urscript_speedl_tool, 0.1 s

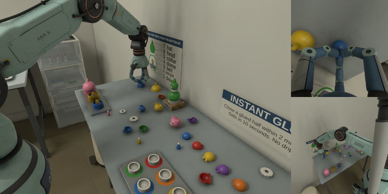R -41 415 937, 0 100 -1, -66 1 75, 3, tips 0 -10 131, 8 5 132, -8 5 132. Base. Camera 1239, -2 47 88, 100 4 0

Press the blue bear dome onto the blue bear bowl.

speedl(in_tool([0.003, 0.003, -0.049, 0.00, 0.00, 0.00]), a=5)
rq_move(255)
set_thumb([0.000, 0.000, 0.000])
set_index([0.000, 0.000, 0.000])
set_middle([0.000, 0.000, 0.000])
set_base([0.000, 0.000, 0.00])
